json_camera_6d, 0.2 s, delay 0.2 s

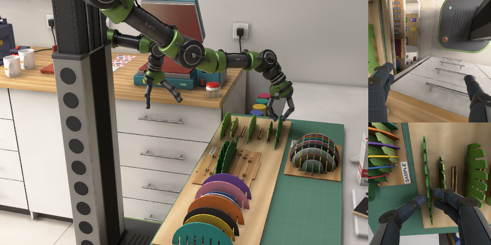R 375 -22 1937, 2 92 40, -96 -10 27, 12, tips 0 -15 145, 12 14 146, -12 14 146. L -87 -85 2066, 31 90 30, -90 19 38, 126, tips 0 75 145, 12 -74 147, -12 -74 147. Base. Camera 859, -2 -92 -40
{"right": {"position": [0.375, -0.022, 1.937], "rotation": [-0.288, 0.387, -0.876, -0.958, -0.099, 0.270], "gripper": 0.012, "thumb": [0.000, -0.015, 0.145], "index": [0.012, 0.014, 0.146], "middle": [-0.012, 0.014, 0.146]}, "left": {"position": [-0.087, -0.085, 2.066], "rotation": [-0.291, 0.387, -0.875, -0.905, 0.185, 0.383], "gripper": 0.126, "thumb": [0.000, 0.075, 0.145], "index": [0.012, -0.074, 0.147], "middle": [-0.012, -0.074, 0.147]}, "base": [0.000, 0.000, 0.000]}

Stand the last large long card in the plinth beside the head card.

{"right": {"position": [0.376, -0.018, 1.939], "rotation": [-0.288, 0.387, -0.876, -0.958, -0.098, 0.271], "gripper": 0.009, "thumb": [0.000, -0.011, 0.145], "index": [0.012, 0.011, 0.146], "middle": [-0.012, 0.011, 0.146]}, "left": {"position": [-0.087, -0.085, 2.066], "rotation": [-0.291, 0.387, -0.875, -0.905, 0.186, 0.383], "gripper": 0.126, "thumb": [0.000, 0.075, 0.145], "index": [0.012, -0.074, 0.147], "middle": [-0.012, -0.074, 0.147]}, "base": [0.000, 0.000, 0.000]}
